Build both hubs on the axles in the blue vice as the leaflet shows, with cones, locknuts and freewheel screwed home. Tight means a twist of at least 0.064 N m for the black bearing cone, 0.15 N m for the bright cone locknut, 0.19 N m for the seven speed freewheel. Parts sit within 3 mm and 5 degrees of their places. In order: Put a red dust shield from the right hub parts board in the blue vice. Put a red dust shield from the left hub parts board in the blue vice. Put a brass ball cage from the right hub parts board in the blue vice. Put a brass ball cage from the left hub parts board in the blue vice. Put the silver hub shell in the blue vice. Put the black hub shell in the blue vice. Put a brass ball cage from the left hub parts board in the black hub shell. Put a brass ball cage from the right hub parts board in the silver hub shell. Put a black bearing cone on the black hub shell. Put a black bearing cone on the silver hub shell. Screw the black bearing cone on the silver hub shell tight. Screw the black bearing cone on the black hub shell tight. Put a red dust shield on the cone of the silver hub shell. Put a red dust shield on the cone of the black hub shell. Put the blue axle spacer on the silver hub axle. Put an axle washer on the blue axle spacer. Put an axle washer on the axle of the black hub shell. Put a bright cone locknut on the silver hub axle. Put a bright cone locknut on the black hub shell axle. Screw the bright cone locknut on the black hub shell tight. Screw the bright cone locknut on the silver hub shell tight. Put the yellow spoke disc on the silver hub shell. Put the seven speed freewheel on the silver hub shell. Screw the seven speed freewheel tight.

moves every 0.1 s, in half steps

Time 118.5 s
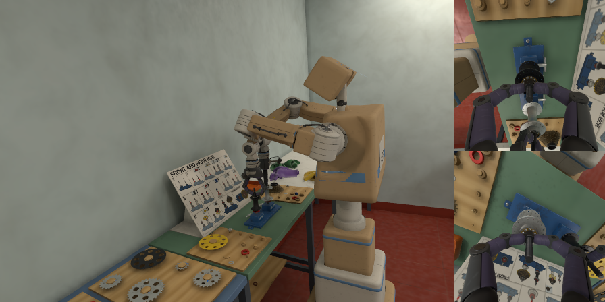C512 R543619594501600500486500401011t500486630i500514630e588526616 L526622567500600500417500555010t500514629i500487630e524529517

R502498499500528500500 L502498499500528500500
R502498499500534500500 L502498499500534500500
R502498499500532500500 L502498499500532500500
R502498499500522500500e498502497 L502498499500522500500
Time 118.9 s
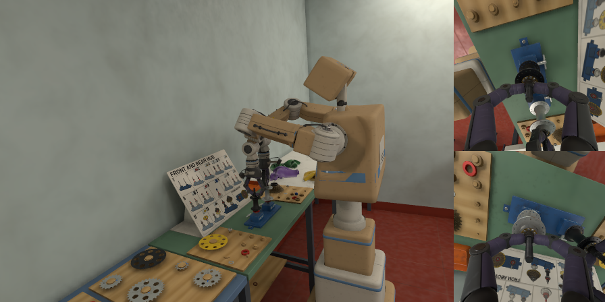C512 R543619594501600500465500406011t500486630i500513630e588528617 L526622567500600500430500571010t500514629i500487630e525528517

hold
hold
hold
R502498499501514502500 L501498497500514500500
